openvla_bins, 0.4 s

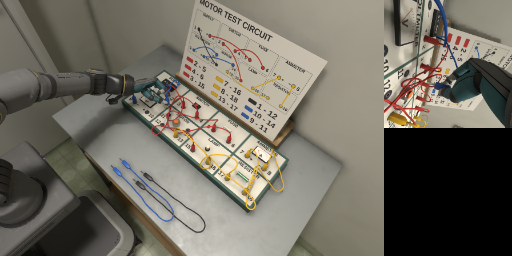R -83 -90 801, 74 63 23, 52 -76 40, 0, tips 12 30 104, 13 48 105, 6 37 53. Base. Camera 744, 4 -54 -84

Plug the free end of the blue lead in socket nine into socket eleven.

128 128 128 128 128 128 0 128 128 128 128 128 128 128 128 128 128 128 128
